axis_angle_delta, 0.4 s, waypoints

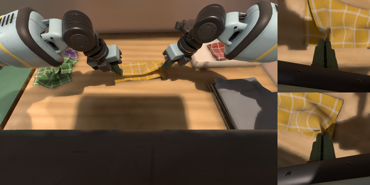R 522 -119 861, 14 32 -94, 47 -85 -22, 2. L 500 92 858, 18 -28 -94, 3 -96 29, 2. Base. Head 0 62. Camera 201 0 1219, 47 0 -88, 0 -100 0

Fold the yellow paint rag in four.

right position: -1.5 -0.1 -2.9; rotation: 0.05 -0.91 0.42 1.5; gripper: 0.4
left position: -2.0 -0.1 -3.1; rotation: 0.05 -0.97 0.24 1.7; gripper: 0.0
base: 0.0 0.0 0.0
